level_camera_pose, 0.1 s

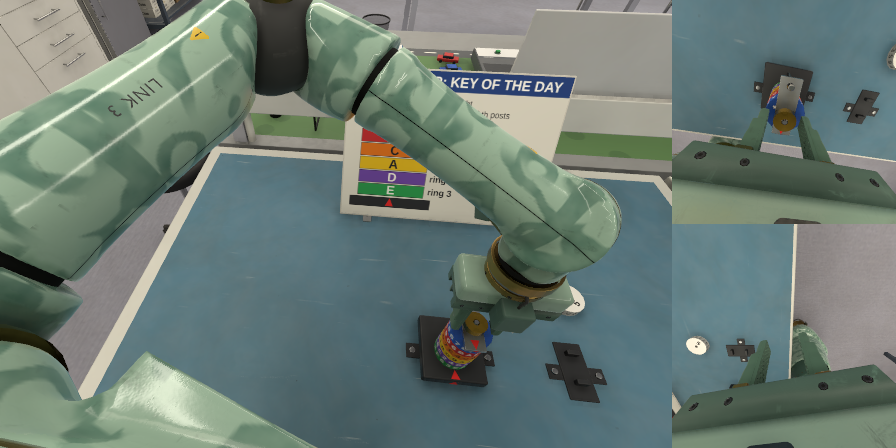R 499 371 -3, 1 100 -1, 13 -1 -99, 41. L 189 418 172, 0 100 -1, 99 0 -15, 42. Base. Head 25 51. Camera 558, 0 77 63, 100 0 0
R625593249501600499513499401041 L547605293500600499599500485042 B500500500 E500500

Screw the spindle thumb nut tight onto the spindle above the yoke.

hold
